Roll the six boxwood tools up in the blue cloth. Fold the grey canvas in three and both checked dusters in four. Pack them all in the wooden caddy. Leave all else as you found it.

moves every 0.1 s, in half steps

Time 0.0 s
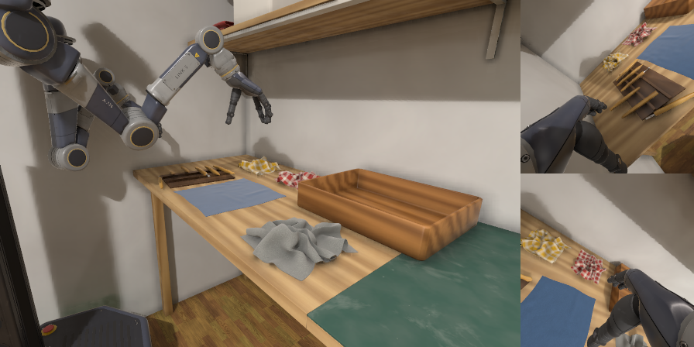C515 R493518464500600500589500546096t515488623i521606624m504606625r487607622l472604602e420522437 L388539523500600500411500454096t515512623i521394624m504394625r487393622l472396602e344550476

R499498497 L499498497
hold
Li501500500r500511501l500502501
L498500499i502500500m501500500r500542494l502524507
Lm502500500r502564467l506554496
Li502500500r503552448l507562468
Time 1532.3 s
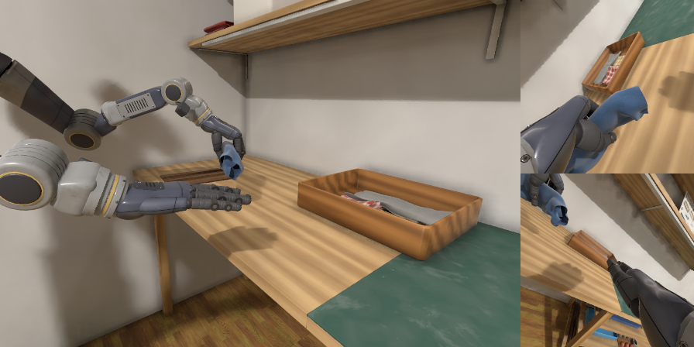C515 R479557355540590519581456538028t555604574i527644597m504650606r483645598l460623585e364539311 L482547443509599508401510492006t515465625i521443626m504444625r487449622l472447610e379525449

R542468500498504504500 L489492532501472498500
R542468500498504504500 L489490532502472496500
R543468499 L489492532502470496500
R541468498499504502500 L489492532502470496500
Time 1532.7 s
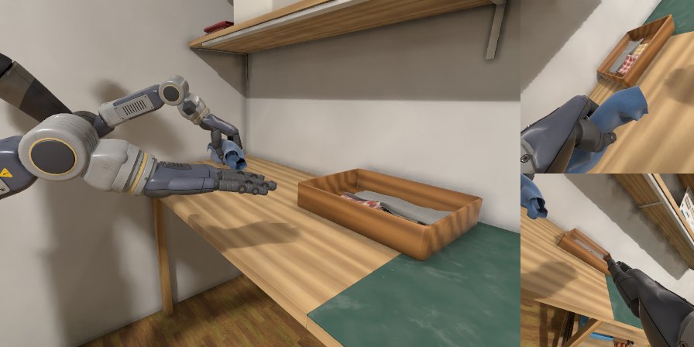C515 R489550355538591517583458537028t555604574i527644597m504650606r483645598l460623585e378546315 L480545450510599511405512471006t515465625i521443626m504444625r487449622l472447610e378526448

R540468500498504504500 L490492531504472497500
R539468501 L488494530504474497500e498498504
R538470500499502502500 L489494528504476497500
R534474499499504502500 L490492529504476497500
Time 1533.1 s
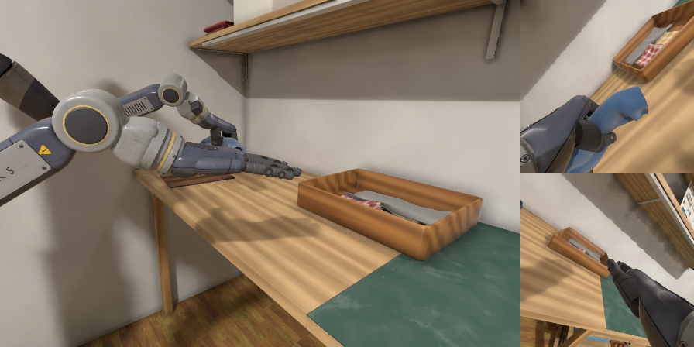C515 R498543355537592515585460535028t555604574i527644597m504650606r483645598l460623585e394550318 L478544457509598515413515453006t515465625i521443626m504444625r487449622l472447610e377526448

R531474500499504502500 L492492525502478496500
R529478501499502502500 L491494522501480498500
R525480499499502502500 L491496518503482499500
R521484499 L493494514503486499500
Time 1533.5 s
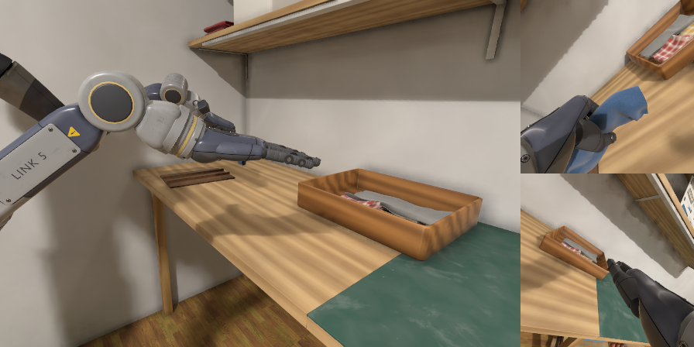C515 R504539355535593514586462534028t555604574i527644597m504650606r483645598l460623585e406551319 L477544462509598517421517441006t515465625i521443626m504444625r487449622l472447610e378526448

R513486500 L495496511503490499500
R507490499
R501496498 L497498501500498500500
hold
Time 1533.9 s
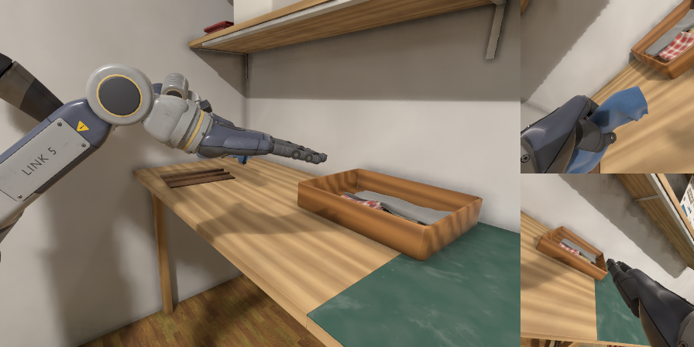C515 R506538355535593514586462534028t555604574i527644597m504650606r483645598l460623585e410551320 L476543464508598518424518438006t515465625i521443626m504444625r487449622l472447610e378526448

hold
hold
hold
hold
L499498497
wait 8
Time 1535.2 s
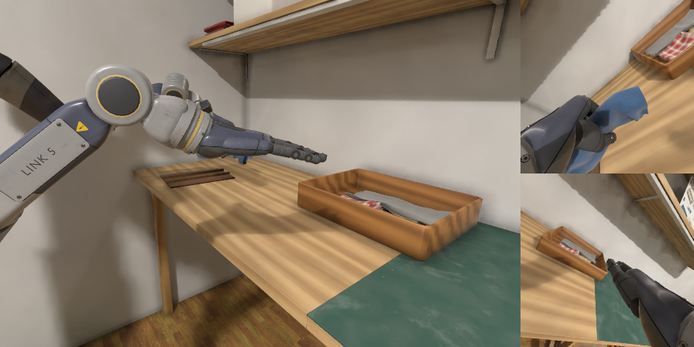C515 R506538355535592514586462534028t555604574i527644597m504650606r483645598l460623585e409551320 L476543463508598518424518438006t515465625i521443626m504444625r487449622l472447610e379526447

hold
Rm500499500
Rm500503496
Rm500504495
B501499499
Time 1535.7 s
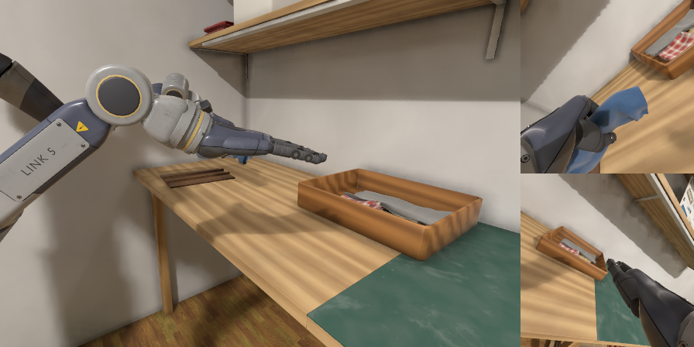C515 R506538355535592514586462533028t555604574i527644597m504650607r483645598l460623585e409551320 L477543463508598518424518438006t515465625i521443626m504444625r487449622l472447610e379526447

B502498499
B504496498
Rm500499500 B504495498
Rm500503496 B505495497
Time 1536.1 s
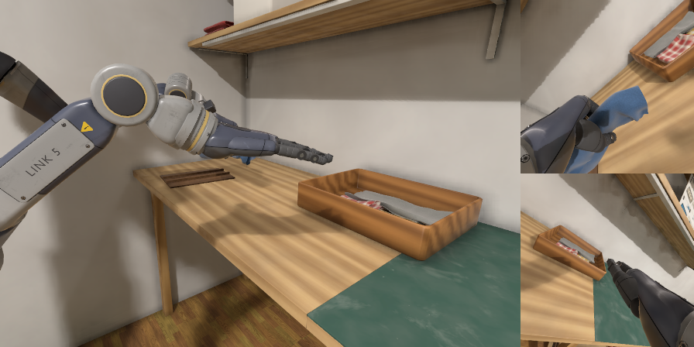C515 R508538354536592514586462533028t555604574i527644597m504650607r483645598l460623585e411551319 L479543462508598518423518438006t515465625i521443626m504444625r487449622l472447610e381526447

B506495497
B506494496
B506493496
B507493496
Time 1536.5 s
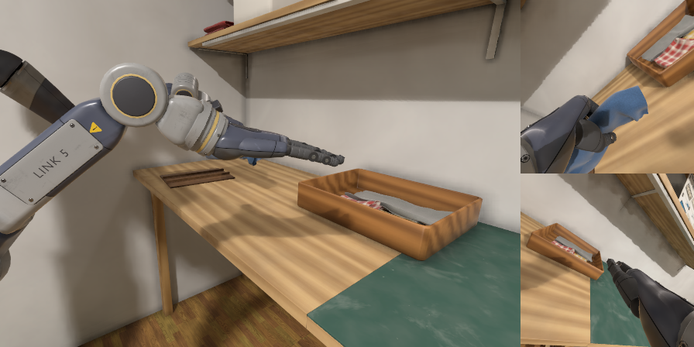C515 R511538352536592513587462532028t555604574i527644597m504650606r483645598l460623585e415551318 L484543460509598518423518439006t515465625i521443626m504444625r487449622l472447610e386526446

B507493496
B507493496
B507493496
B507493496
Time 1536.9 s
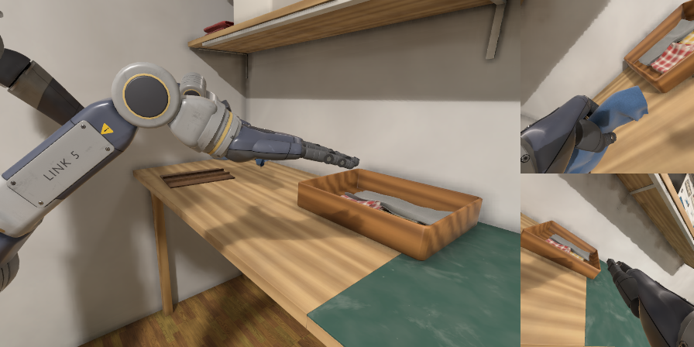C515 R516538349536592513587462531028t555604574i527644597m504650606r483645598l460623585e419551316 L490543458509598518422518440006t515465625i521443626m504444625r487449622l472447610e391526445

B507493497
B506494497
B505494497
B505495497
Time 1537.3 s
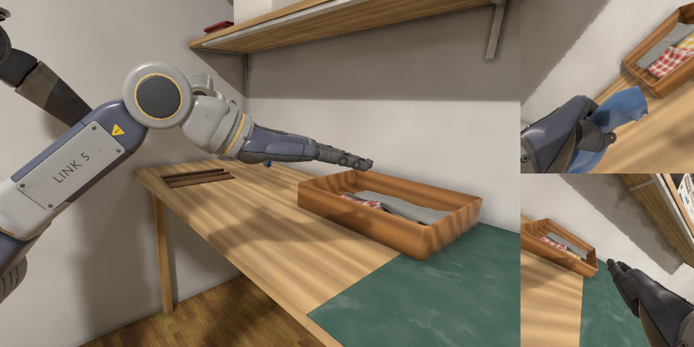C515 R520538347536592512587462530028t555604574i527644597m504650606r483645598l460623585e422551315 L495543456509598518421518441006t515465625i521443626m504444625r487449622l472447610e396526444

B504496498
B503497498
hold
hold
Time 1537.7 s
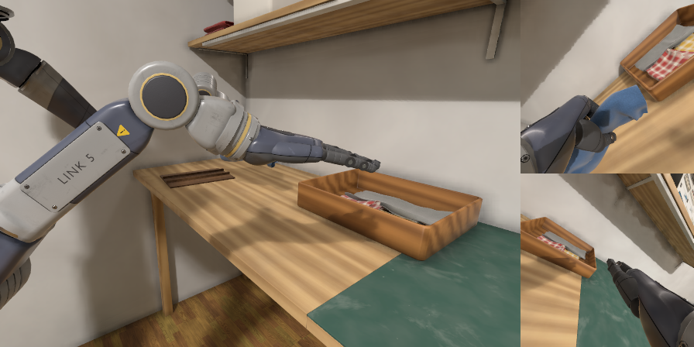C515 R522538346536593512588462530028t555604574i527644597m504650606r483645598l460623585e424551314 L497543455509598518421518442006t515464625i521443626m504444625r487449622l472448610e399526443

B501499500
hold
B502498499
B503497498
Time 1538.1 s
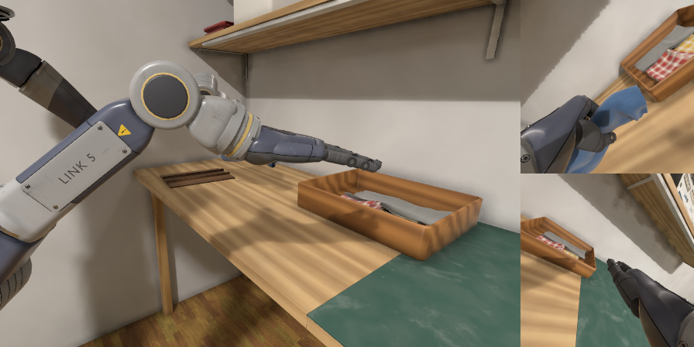C515 R522538345536592512588462530028t555604574i527644597m504650606r483645598l460623585e424551314 L498543455509598518421518442006t515464625i521443626m504444625r487449622l472448610e399526443

B504496497
B505495497
B506494497
B506494497
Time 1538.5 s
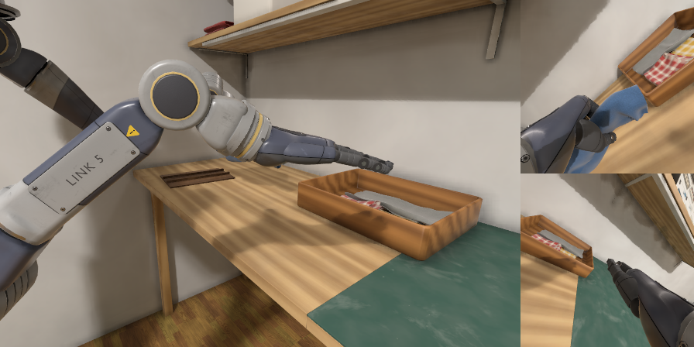C515 R525538343536592512588462529028t555604574i527644597m504650606r483645598l460623585e427551313 L502543453509598518420518442006t515465625i521443626m504444625r487449622l472447610e403526442

B506493496
B507493496
B507493496
B507493496
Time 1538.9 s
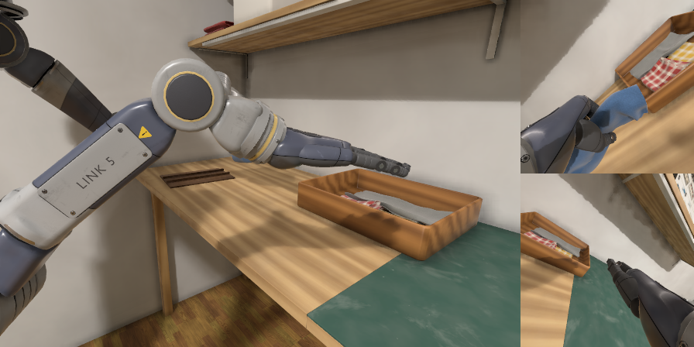C515 R530538340536592511588462528028t555604574i527644597m504650606r483645598l460623585e431551312 L508543450509598517420518443006t515465625i521443626m504444625r487449622l472448610e408526441

B507492496
B507493496
Rm500499500 B506494496
Rm500503496 B506494497
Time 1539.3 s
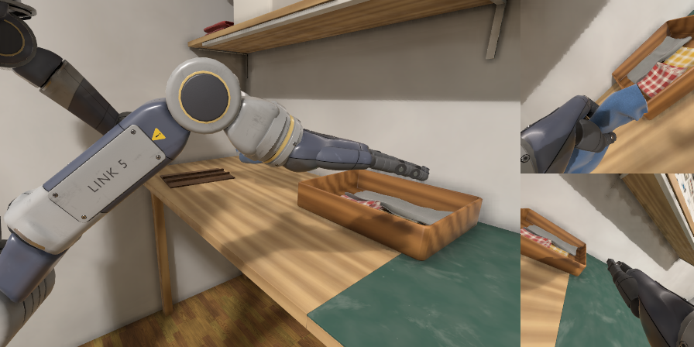C515 R534538337536592511589462526027t555604574i527644597m504648608r483645598l460623585e434551310 L513543447510598517419518444006t515464625i521443626m504444625r487449622l473448610e414526440

Rm500504495 B505494497
B505495497
B504497498
B503498499
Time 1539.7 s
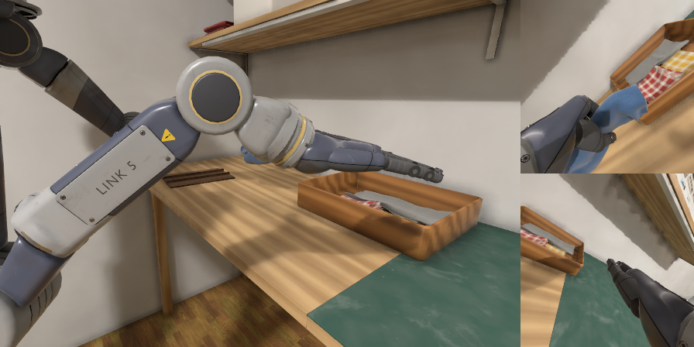C515 R536538336536592511589462526028t555604574i527644597m504650606r483645598l460623585e437551309 L516543446510598517418518445006t515464625i521443626m504444625r487449622l473448610e417526439

Rm500499500 B501498499
Rm500503496
B501499500
B502499499
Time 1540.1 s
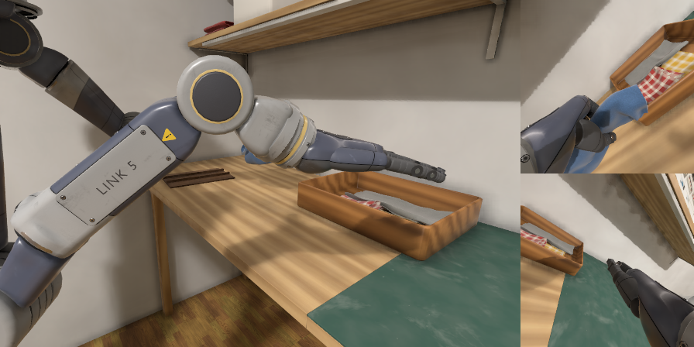C515 R537538335537592511589462526028t555604574i527644597m504650607r483645598l460623585e438551308 L517543445510598517418518445005t515464625i521443626m504444625r487449622l473448610e418526438

B502498498
B503497498
B504496498
B505495497
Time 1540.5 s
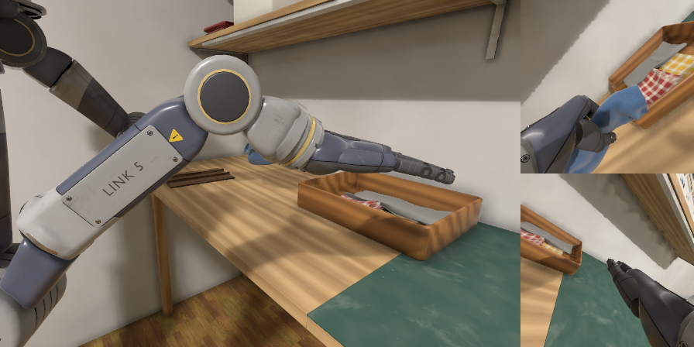C515 R539538334537592510589462525028t555604574i527644597m504650606r483645598l460623585e439551308 L520543444510598517418518446005t515464625i521443626m504444625r487449622l473448610e421526438

B506494497
B506493497
B507493496
B507493496
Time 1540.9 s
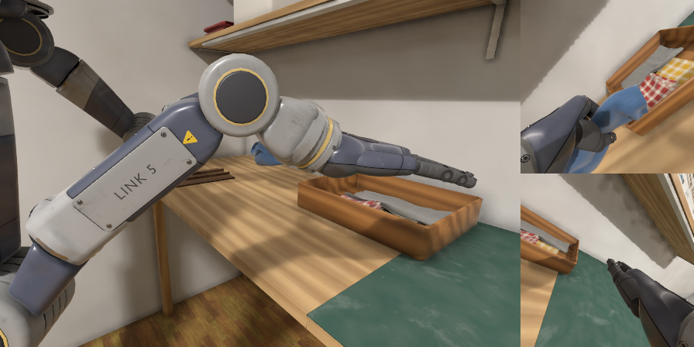C515 R542538331537592510589462524028t555604574i527644597m504650606r483645598l460623585e443551306 L524543442510598517417518446005t515464625i521443626m504444625r487449622l473448610e426526436

B507493496
B507493496
B507493496
B507493496
